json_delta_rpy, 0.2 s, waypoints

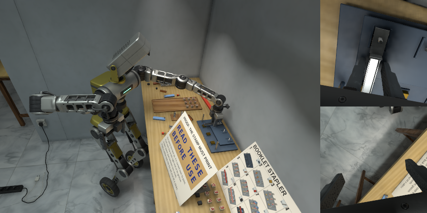R 317 -341 324, 0 0 -100, 0 100 0, 110. L 611 340 41, 0 0 -100, 67 -74 0, 29. Base. Camera 799 -759 1009, -39 67 -63, 85 53 4

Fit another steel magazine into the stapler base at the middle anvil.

{"right": {"position": {"x": -0.8, "y": -0.2, "z": 0.1}}, "left": {"position": {"x": -0.6, "y": 0.8, "z": 11.0}, "rotation": {"roll": 0.1, "pitch": -0.1, "yaw": 0.3}}}
